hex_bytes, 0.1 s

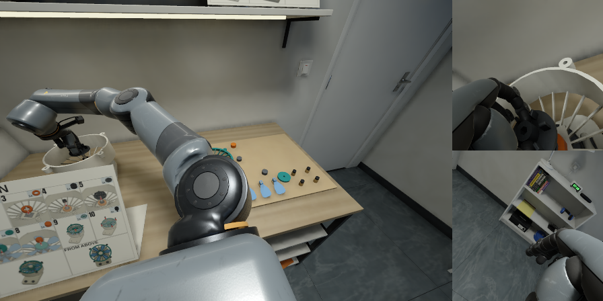R 439 285 -252, 0 100 0, 97 0 25, 96, tips 17 -13 122, 29 106 123, 6 107 125, -18 107 121. L -607 394 477, 1 100 1, 70 0 -72, 10, tips 16 -28 107, 25 -63 109, 6 -45 63, -14 -42 56. Base. Head 76 40. Camera 552, 0 64 77, 100 0 0

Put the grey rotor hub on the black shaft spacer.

8008008008008008000008008008008008008008008008008008008007FF802888800800800FFF800800800800800800800800800800800800800800800800800
